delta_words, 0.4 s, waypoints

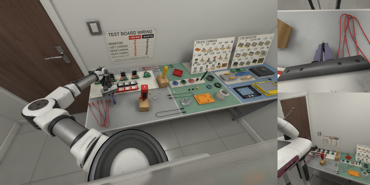R -180 597 374, 27 82 -51, -88 0 -47, 8. Base. Head -11 52. Camera 654, 0 79 61, 100 0 0

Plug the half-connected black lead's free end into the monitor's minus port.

R left 35 up 71 away 49 tipaway 18 cw 1 tipleft 9 close 8 E500500
